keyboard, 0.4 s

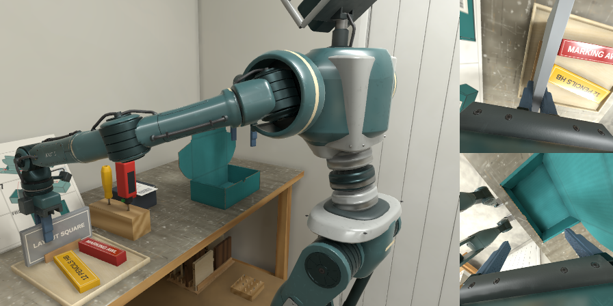R 50 289 1231, 0 100 -1, -56 1 83, 110. L -468 433 778, 0 100 0, 83 0 -55, 14. Base. Camera 507, 0 27 96, 100 0 0

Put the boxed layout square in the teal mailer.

L> d44 r43 s25 i2 e1 j3 x14
